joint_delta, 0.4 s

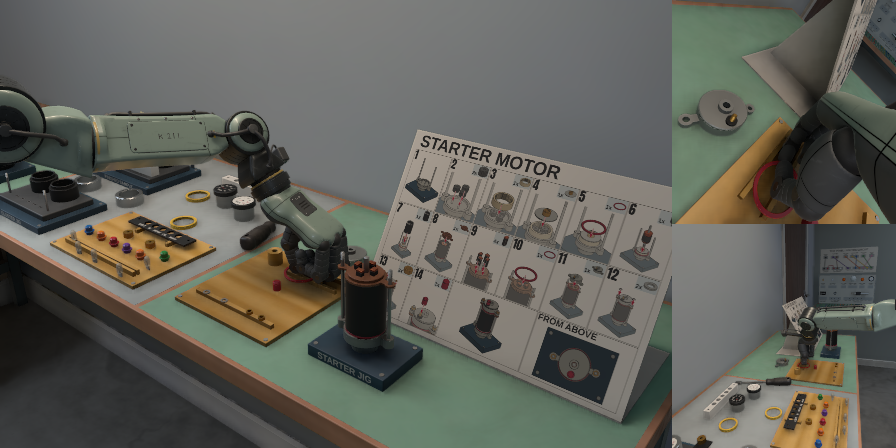R joints -37 24 59 -32 -66 68, 615 299 10, -3 1 -100, 93 -36 -3, 0, tips 22 47 130, 25 63 132, 8 52 89, -14 49 80. Torso joints 829. Base. Camera 764 -689 580, -10 90 -42, 99 11 -1

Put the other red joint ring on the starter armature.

R499499505497497500500t501505497i501495497m500500496r500500496 B500500500
